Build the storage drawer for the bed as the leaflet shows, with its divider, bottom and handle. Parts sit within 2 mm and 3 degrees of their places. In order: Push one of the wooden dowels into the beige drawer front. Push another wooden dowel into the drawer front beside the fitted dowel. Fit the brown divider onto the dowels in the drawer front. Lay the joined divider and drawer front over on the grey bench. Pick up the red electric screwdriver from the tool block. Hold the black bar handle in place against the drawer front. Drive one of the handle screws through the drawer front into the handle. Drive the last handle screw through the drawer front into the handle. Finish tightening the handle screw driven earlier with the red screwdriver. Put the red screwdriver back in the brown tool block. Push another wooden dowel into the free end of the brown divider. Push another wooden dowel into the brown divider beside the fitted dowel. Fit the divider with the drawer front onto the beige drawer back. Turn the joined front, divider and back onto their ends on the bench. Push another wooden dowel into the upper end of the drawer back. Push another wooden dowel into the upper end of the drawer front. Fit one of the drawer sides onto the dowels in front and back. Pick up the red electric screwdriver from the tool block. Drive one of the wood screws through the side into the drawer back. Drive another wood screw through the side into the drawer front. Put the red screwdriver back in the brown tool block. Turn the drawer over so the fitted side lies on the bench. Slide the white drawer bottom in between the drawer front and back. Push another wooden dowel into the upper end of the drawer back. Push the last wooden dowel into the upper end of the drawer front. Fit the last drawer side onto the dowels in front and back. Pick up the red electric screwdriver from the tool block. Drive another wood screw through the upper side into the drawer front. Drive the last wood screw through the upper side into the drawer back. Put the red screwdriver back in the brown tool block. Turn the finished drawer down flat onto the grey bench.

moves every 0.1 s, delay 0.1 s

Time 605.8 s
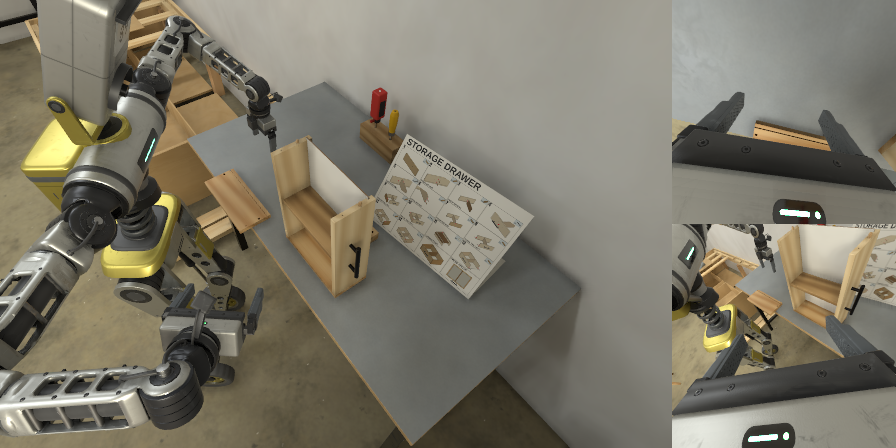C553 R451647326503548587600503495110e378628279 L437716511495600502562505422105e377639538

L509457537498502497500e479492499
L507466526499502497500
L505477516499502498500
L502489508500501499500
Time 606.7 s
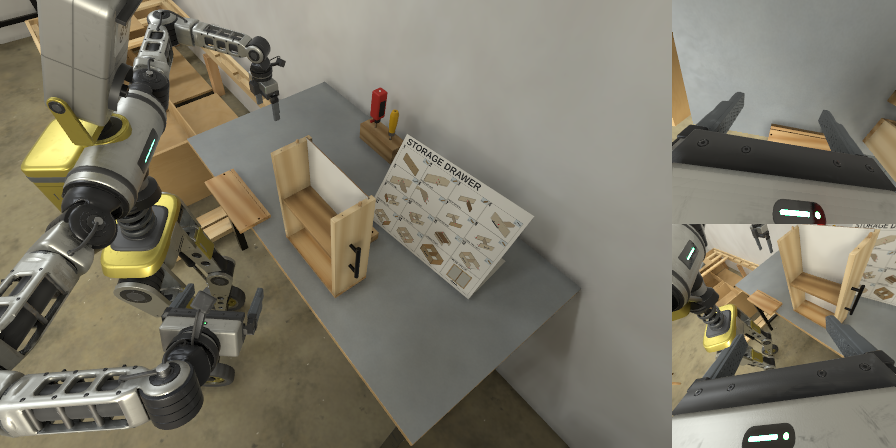C553 R451647326503548587600503495110e378628279 L440701524500600500560500420105e370636537

L500500500 B485500525
B477499539
R499499501 L498500501 B471499551
B465498560
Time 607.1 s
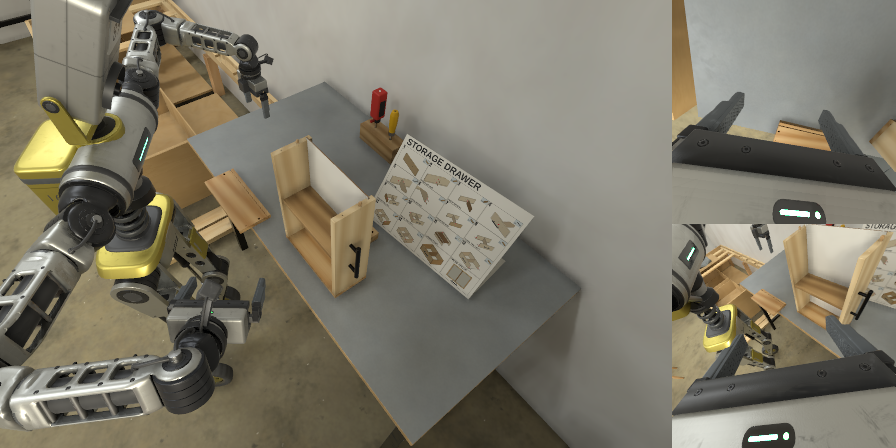C553 R451647333495548587600503504110e383628280 L423701530500600500567500425105e347636536

L499500500 B460498568
L498499500 B457497573
R499500500 B456497576
B456496576
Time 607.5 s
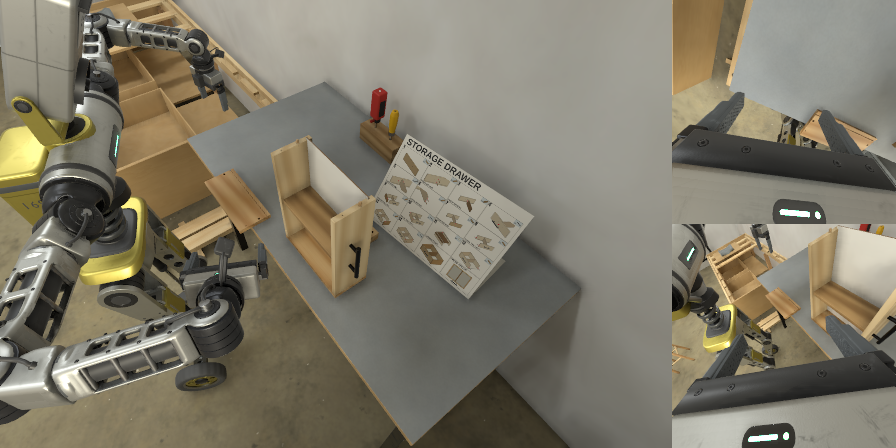C553 R447647350477548584597503524110e392628284 L379701537500600500581500441105e302636527

B458497574
B460497569
B464498562
B470498553
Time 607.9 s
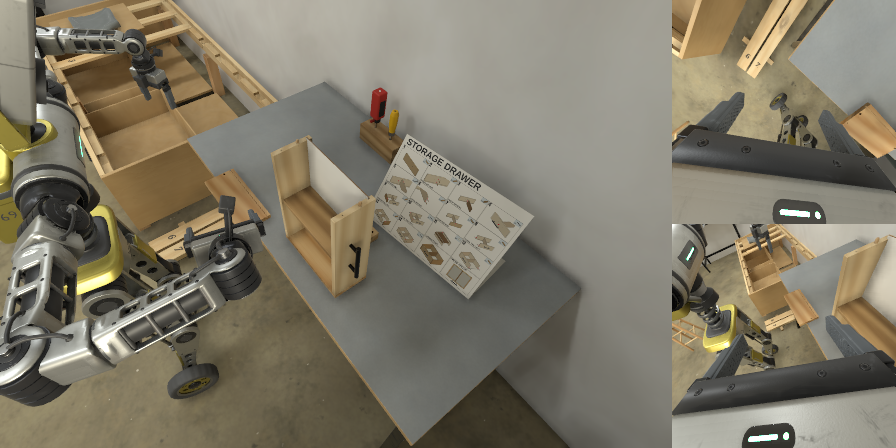C553 R440647366460548578590503544110e400628290 L334701534500600500591500459105e262636509

L501500500 B476499542
B483500529
R501500500 L502500500 B491500516
R500500499 L502500500
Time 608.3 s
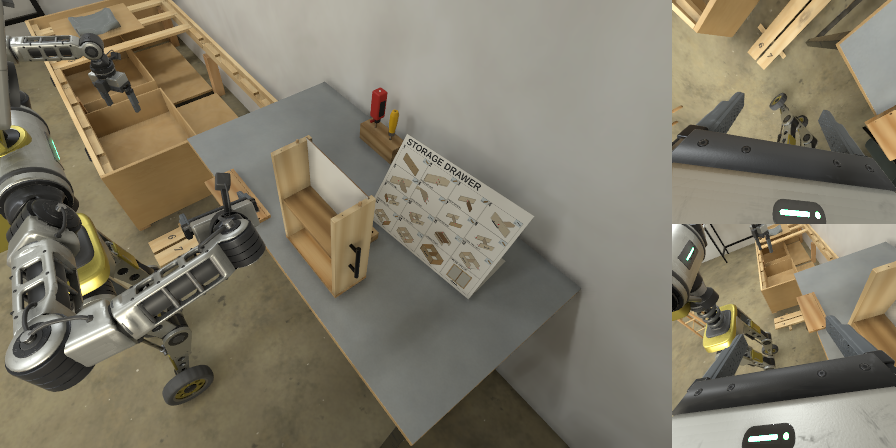C553 R435647374451548573584503554110e403628293 L310701528500600500595500470105e245636498

hold
hold
R500499500
hold
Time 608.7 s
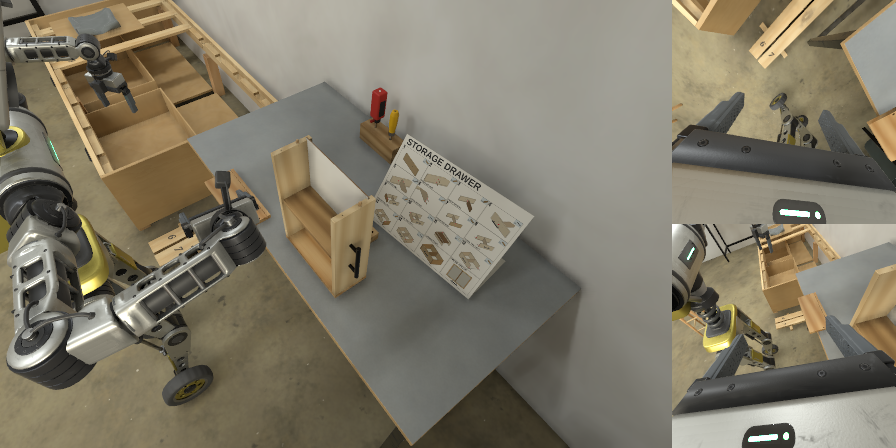C553 R435647374451548573584503554110e403628293 L311701528500600500595500470105e246636498

hold
hold
R491501502502501503460
R480503504505502507460
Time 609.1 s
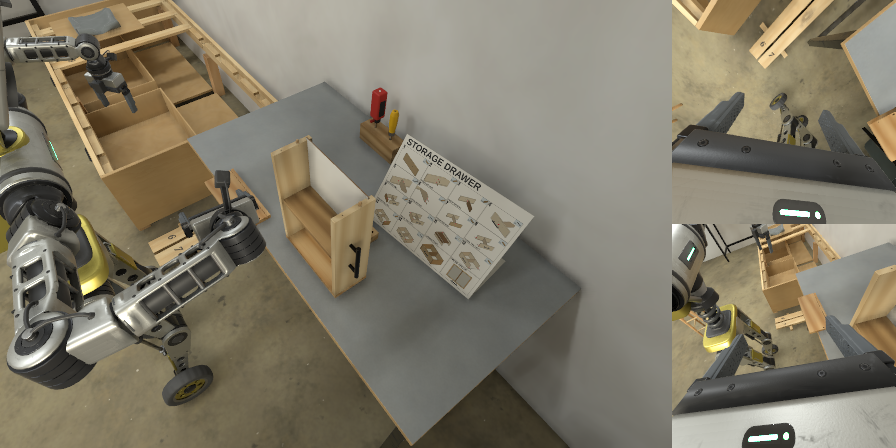C553 R435647374451548573584503554110e403628293 L310701528500600500595500470105e246636498

R466507509509504513460
R457514514512507519463
R454522520512510524500
R456528524512512526500
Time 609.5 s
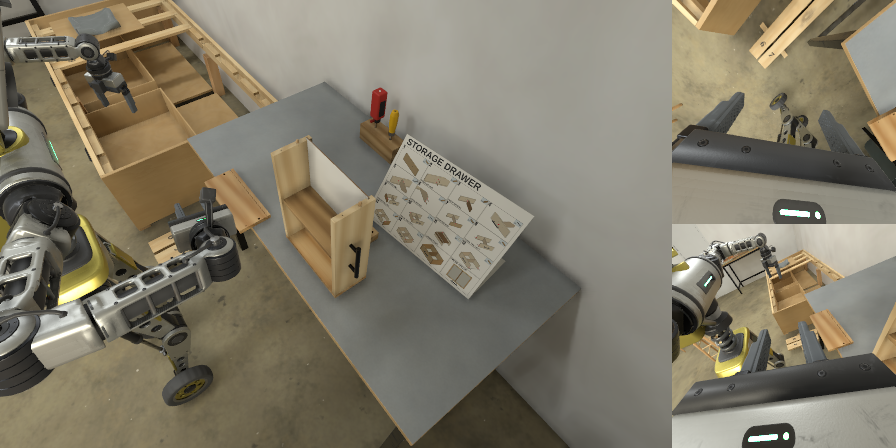C553 R417653380449522583586518547040e393620289 L310701528500600500595500470105e246636498

R462534527510513527500
R468539528508513527500
R474543530506513527500
R479546531504513527500
